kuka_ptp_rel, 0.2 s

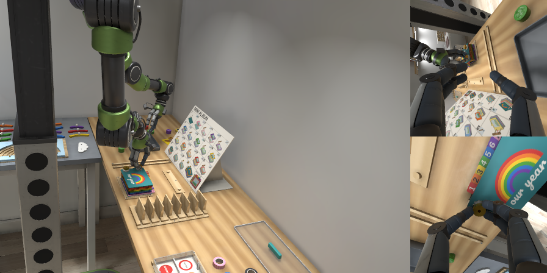R joints -68 4 76 -28 -49 -133, 287 187 873, -1 -1 -100, -83 -56 1, 15, tips 0 -17 145, 12 14 146, -12 15 146. L joints 39 29 45 2 -94 -163, 400 434 950, -52 -69 -50, 24 45 -86, 40, tips 0 29 146, 12 -28 147, -12 -28 147. Torso joints 822. Base. Camera -83 -1160 1629, 41 82 -39, 91 -40 12

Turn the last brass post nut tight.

R: PTP_REL {A1 -1.97, A2 4.12, A3 -5.25, A4 -6.13, A5 -14.49, A6 22.99}
R: GRIP(0.0)
R: SET_thumb({thumb_x 0.0, thumb_y 3.3, thumb_z -1.4})
R: SET_index({index_x 0.0, index_y -1.1, index_z -0.6})
R: SET_middle({middle_x 0.0, middle_y -1.2, middle_z -1.0})
L: PTP_REL {A1 -0.01, A2 0.04, A3 -0.08, A4 0.00, A5 0.04, A6 0.01}
L: GRIP(40.4)
